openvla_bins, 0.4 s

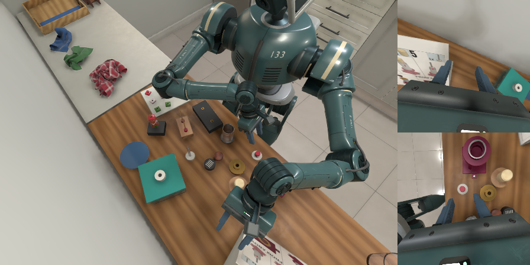R 220 15 793, 32 68 66, -64 67 -38, 45. L 83 260 520, -34 81 47, -78 -53 35, 57. Base. Camera 866, -7 -48 -88

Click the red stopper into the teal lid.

143 156 167 128 140 117 105 128 128 128 128 128 128 131 128 128 128
